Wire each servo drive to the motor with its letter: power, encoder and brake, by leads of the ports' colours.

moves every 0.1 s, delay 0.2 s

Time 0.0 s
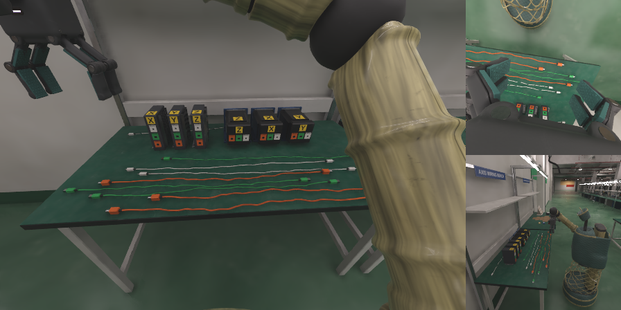C535 R427522331500600500400500507112e543497330 E504535

hold
R500498500
R500494500e500494500
R500488499e500488500
R500483499e500483500
R500479500e499480499
R500475500e499478499
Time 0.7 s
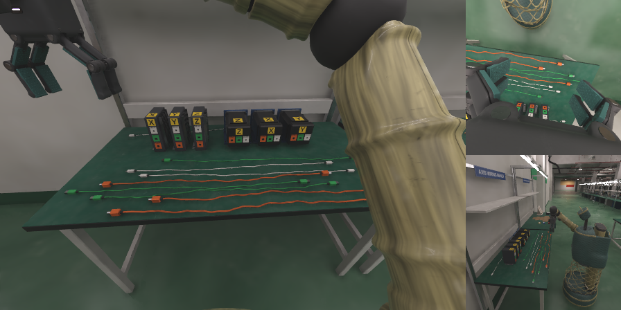C535 R427522331500600500400500507112e543497330 E504535

R499476499e499478499
R499479499e500479500
R500480500e500480500
R501480501e500480500
R500481500e501481500
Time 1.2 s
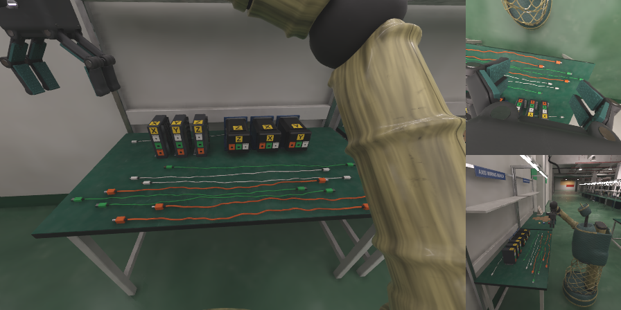C535 R426521331500600500400500507112e542496330 E504535

R500480499e500480500
R500480500e500480500
R500481500e500480500
R500481500e500481500
R500481500e500481500
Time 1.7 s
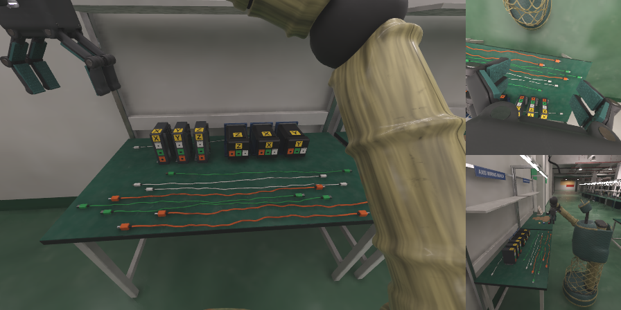C535 R427521331500600500400500507112e542496330 E504535

R500481500e500481500
R500481499e500481500
R500481499e500481500
R500482500e500481501
R500482500e500481501
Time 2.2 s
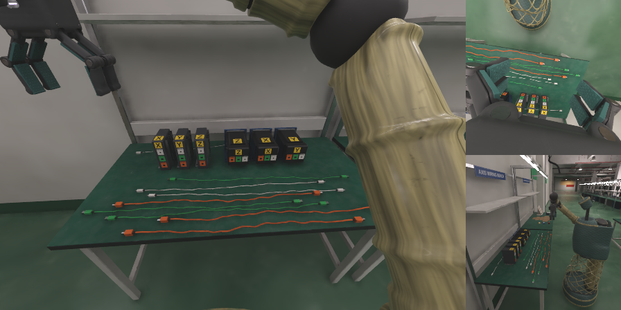C535 R427521331500600500400500507112e542496330 E504535

R500485500e501482502
R500490500e501486502
R499495500
hold
hold
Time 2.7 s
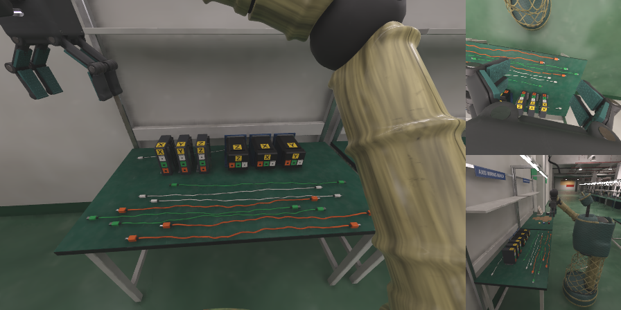C535 R427523331500600500400500507112e543497330 E504535

hold
hold
hold
B508500492
B522500476
R503501504 B536499461
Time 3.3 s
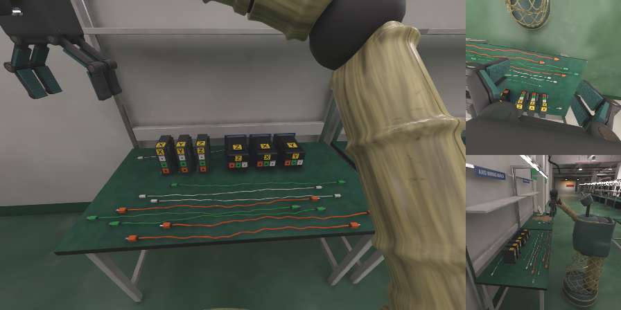C535 R426522331500600501400500507112e543497331 E504535

R504502507 B545498451
B548498448
B544498454
B534499465
B519499481
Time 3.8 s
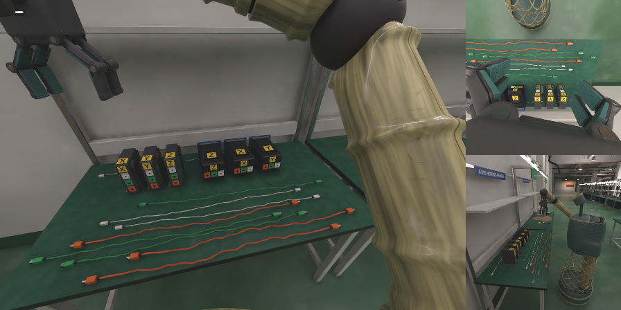C535 R427523331500600500400500507112e543497330 E504535

hold
R498498494
hold
R500500502
hold
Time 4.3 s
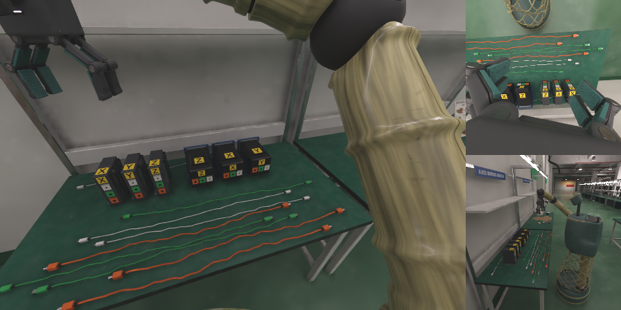C535 R427522331500600500400500507112e543497331 E504535

hold
hold
hold
hold
E497503
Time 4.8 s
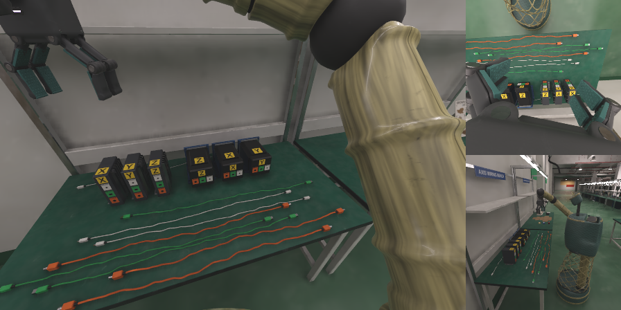C535 R427522331500600500400500507112e543497330 E504535

E482517
E462537
E451548
E459540
hold
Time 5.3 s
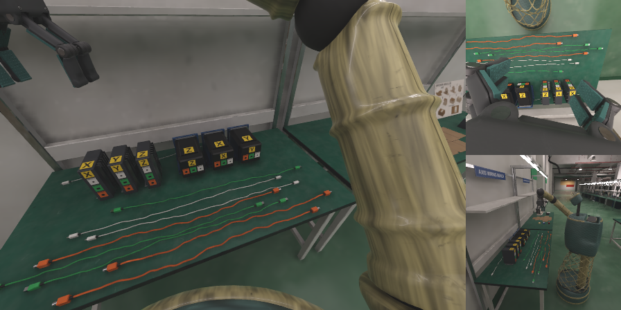C542 R414520322500600500400500495112e530494336 E497542

hold
hold
hold
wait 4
R500500501500501500500
R500501502500502501500
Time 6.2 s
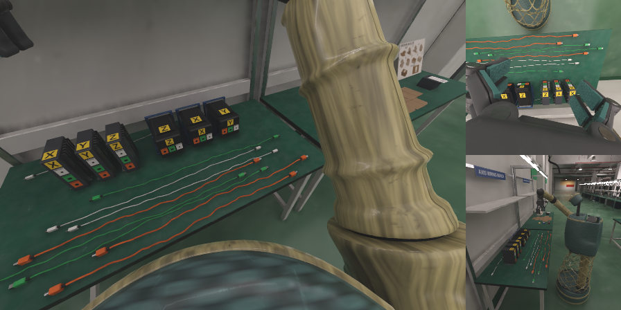C546 R407518316500600500401500486112e521493340 E492547

R500502503500503502500
R500504504500505502500
R499504506500506503500
R499505508500507504500
R500506509500509504500
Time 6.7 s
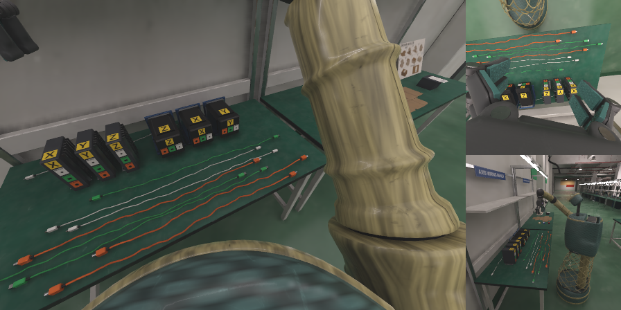C546 R407520318497600500400497494112e523493341 E492547

R500506510500510504500
R499507511499511505500
R499508512499512506500
R500509514499513507500e515507509
R500509515498515507500
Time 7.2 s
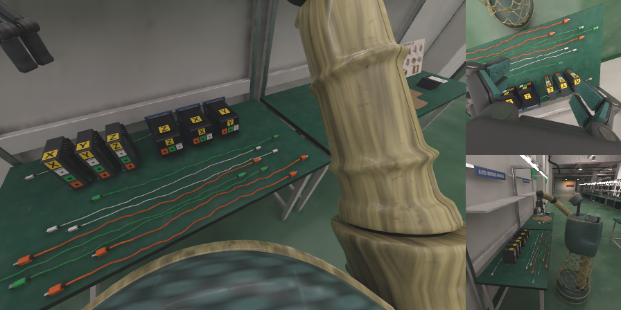C546 R406524324488599501402488514112e529494343 E492547

R500510516498516508500
R499511516498516508500
R500511518497517509500
R500511520496518510500
R499512521496518511500
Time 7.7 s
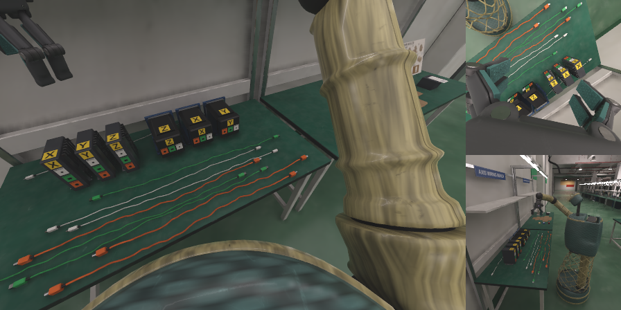C546 R406530333473596503414475544112e539498348 E492547

R498512522496518512500
R497511523496519513500
R495510526496519515500e522512509
R492507528497517518500
R488503529498515519500
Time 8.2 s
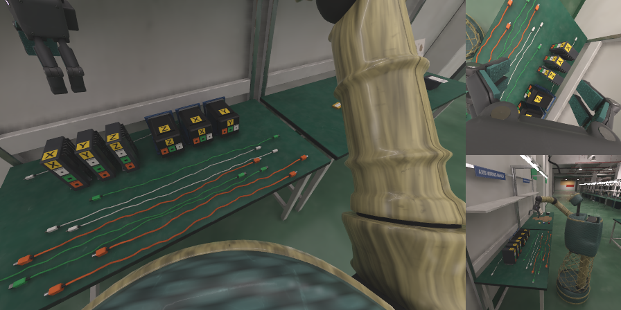C546 R405536346453588509443462573112e550503352 E492547

R485498527500513520500
R483493524502509522500
R482488522504505522500
R481483519506502522500
R481480513507499522500e507503501
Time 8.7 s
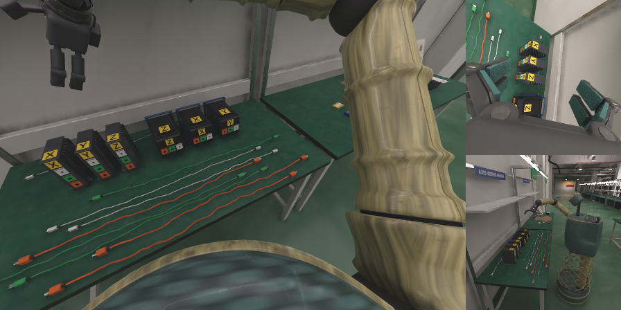C546 R396534360426564521477447581112e559508355 E492547

R481479506508496522500e506501500
R484478499508493521500e506504502
R488481493507490519500e506505503
R491484486506487518500e506506503
R494487480506485516500e506507503
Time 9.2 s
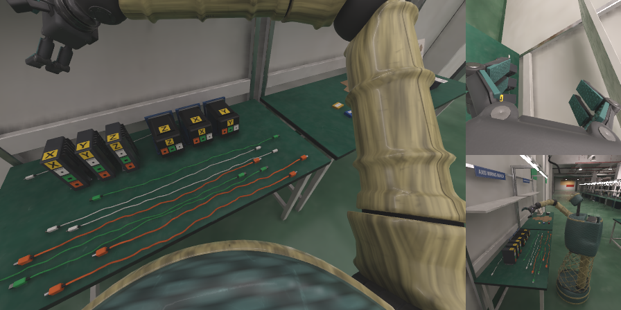C547 R387523363406528519494432573112e562510355 E492547

R499492474506483513500e506508503
R504498471506481510500
R510504469505479508500e508508504
R516509470504479505500e511507503
R523514474503480501500e514507502
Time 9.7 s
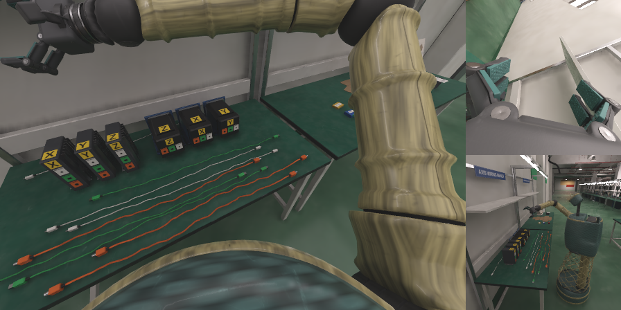C547 R388520349401506488488423563112e566513357 E492547

R529518479502481498500e518507501
R534521484502483495500e521507500
R539524491502485493500e525508499
R542527497502488490500e528509498
R545529502502490488500e530510497
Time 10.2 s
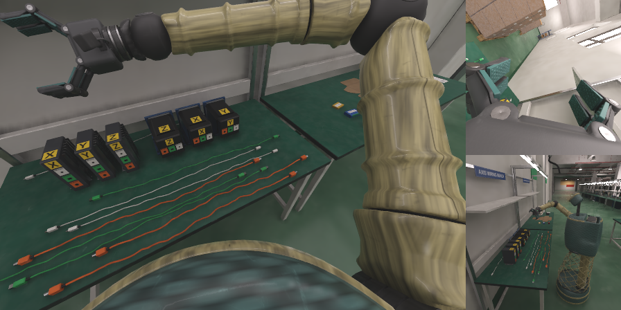C546 R405531338410511457465422552112e577517357 E492547

R547531506502492486500e531510496
R548533509502494485500e532510495
R548536512502496483500e531511494
R548538514502498482500e530511493
R549538516503500481500e529510492
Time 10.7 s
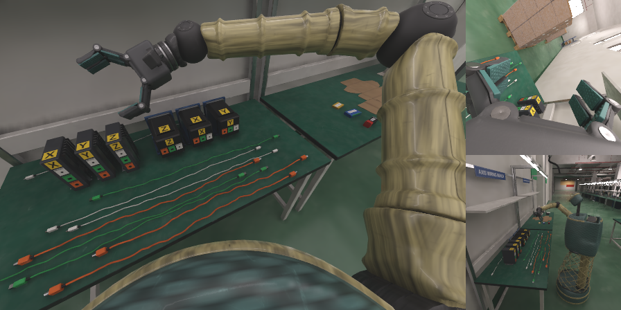C546 R432549342423535447440434544112e595524355 E492547

R549537518504501480500e528510492
R549537519504503480500e527510491
R549537521504505480500e526509490
R549536522504506479500e525509490
R549534522505508480500e524510490
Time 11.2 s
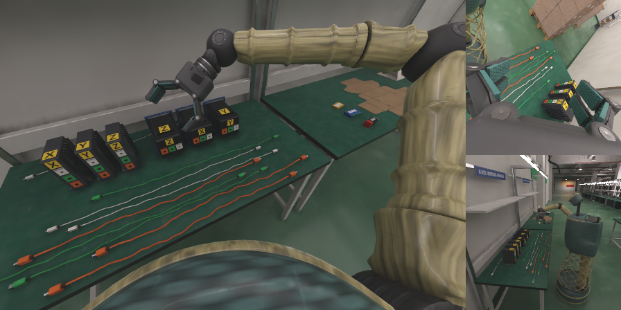C547 R459570352438563453422457545112e612531350 E492547

R548532522505509480500e523509490
R548529522505510481500e521508489
R547527523506510482500e520508489
R546524522506511483500e519508489
R544522521506511484500e517507490
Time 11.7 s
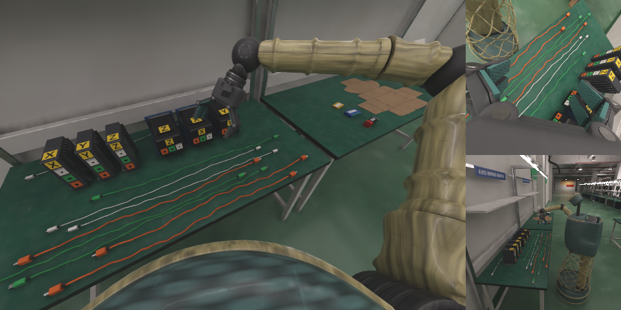C547 R486588364458585468420482557112e625537344 E492547

R542520519506511484500e517507490
R540517518505511485500e514507491
R538515517505511487500e514508491
R536512516506511488500e513506491
R533510514506511489500e510504492
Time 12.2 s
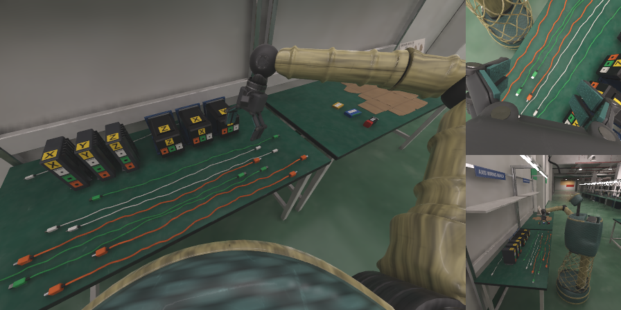C547 R510599374478596483431497572112e634542338 E492547

R530509513505510490500e511505492
R527507511505509491500e509505493
R525506510505508492500e509504493
R522504508504507493500e507502494
R518503506503506494500e505502496
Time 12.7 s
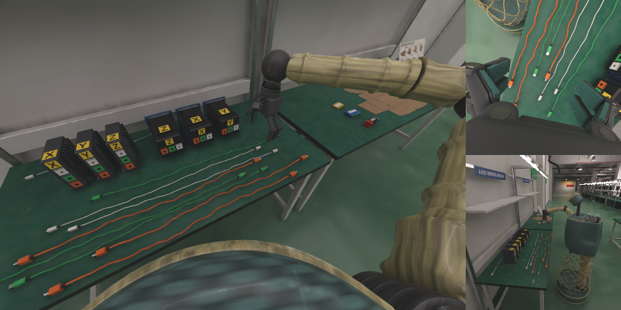C547 R527604381493600495446500584112e640545334 E492547

R515503505503505495500e505503496
R512502505503505496500e504503497
R509501503502503497500
R505501502501502498500
R502500501
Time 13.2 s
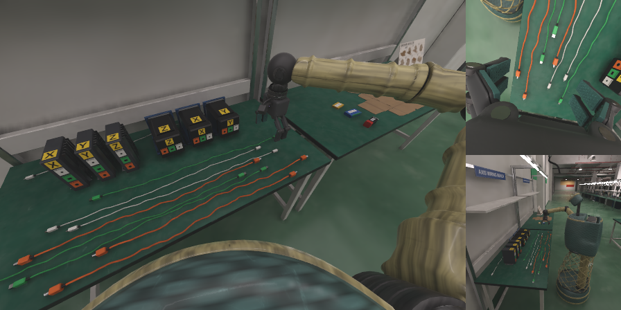C547 R535606384501600501454500589112e643547331 E492547

hold
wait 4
R499500499
hold
hold
R500511500500500500460
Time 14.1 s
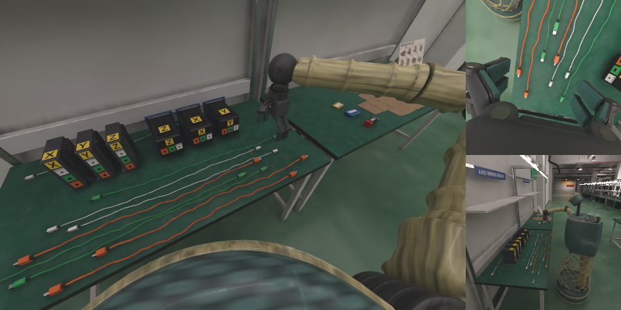C547 R536606384502600501455500589112e643546331 E492547

R500525501500499500460
R501540502500499500460e501518504
R502551502500498500460e502522504
R503558501500498500460e502524504
R504560501501498500500e501524504
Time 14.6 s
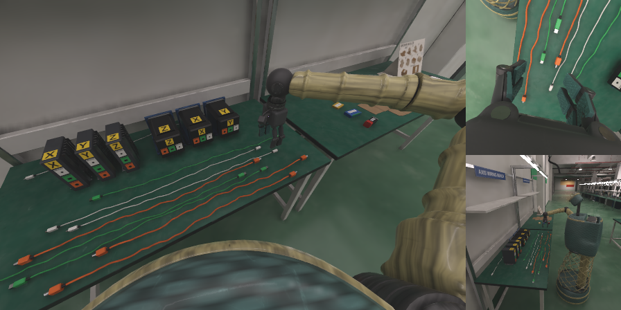C547 R536622385502600501454500589056e643553333 E492547

R503557502501498500500e499522505
R503552502500498500500e498519505
R502538501e498516504
R502524501
R501510500
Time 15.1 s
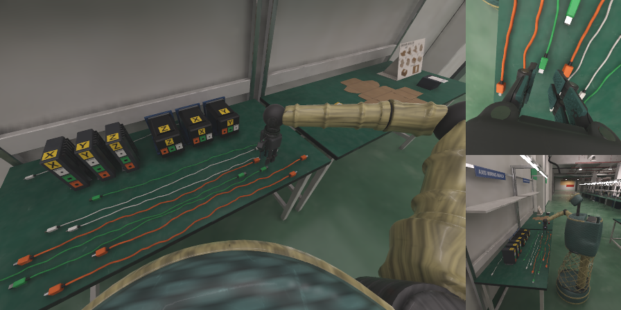C547 R538652386503600500451501587031e643564336 E492547

R500503499
hold
hold
R494501496
R489504492501500500500
R486506491
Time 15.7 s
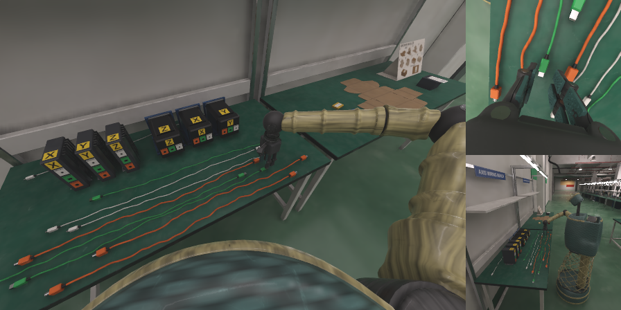C547 R538655386502600501451500587031e642566336 E492547

R487507491500501500500
R489510492
R491512494500501500500e494507506
R494513496e496510504
R497512498
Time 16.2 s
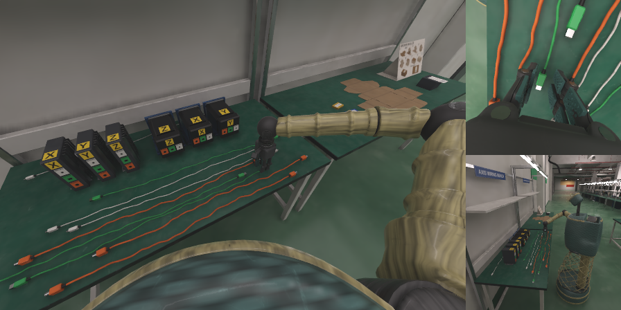C546 R532659381502600502452500588031e638567340 E492547

R498507499
hold
hold
hold
R500500500
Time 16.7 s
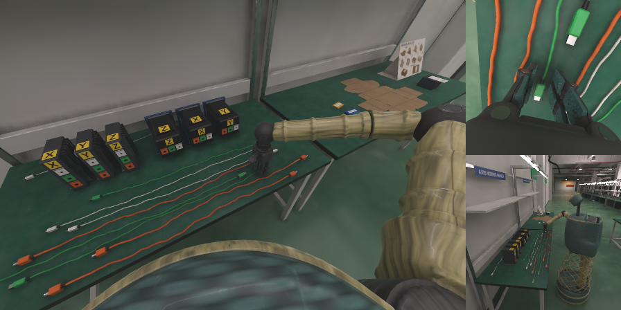C547 R531663380502600502452500588031e637569341 E492547

R500502500
R500503500
R500504500
R500504500
R500500500
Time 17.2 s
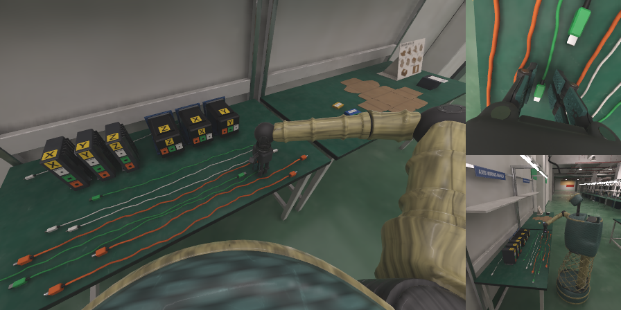C546 R531664381502600502452500588031e637569341 E492547

R499500500500500500497
R499500500500500500496
R500500499500500500509
hold
hold
R499500500
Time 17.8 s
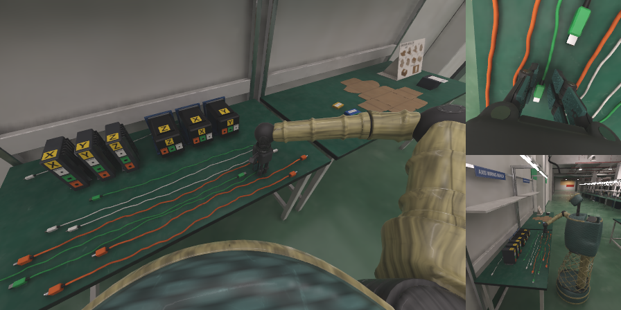C546 R531664380502600501452500588030e637569341 E492547

R499501500
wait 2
R500501499500500499500
hold
R501502499
R501504499500500499470
hold
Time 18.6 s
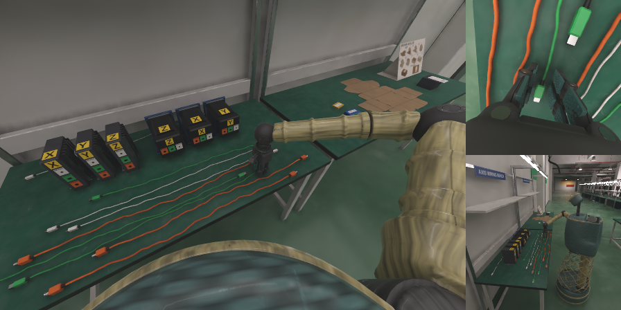C546 R531664380502600502452500588030e637569341 E492547

hold
hold
hold
hold
R498493503
R495481508500498500500
